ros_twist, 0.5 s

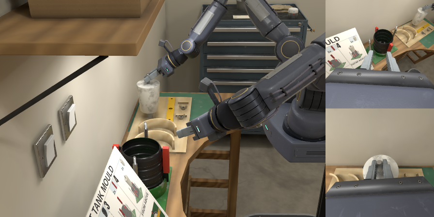R 639 -229 994, 82 2 -57, 3 -100 0, 15. L 468 445 1129, 61 -55 -57, -67 -74 0, 34. Base. Camera 464 1363 1662, 6 -89 -45, -100 -5 -3

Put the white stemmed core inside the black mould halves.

right_twist: {linear: {x: -0.003, y: 0.012, z: 0.085}, angular: {x: 0.00, y: 0.00, z: 0.00}}
right_gripper: {position: 0.000}
left_twist: {linear: {x: 0.000, y: -0.001, z: 0.000}, angular: {x: 0.00, y: 0.00, z: 0.00}}
left_gripper: {position: 0.034}
cmd_vel: {linear: {x: 0.000, y: 0.000}, angular: {z: 0.000}}
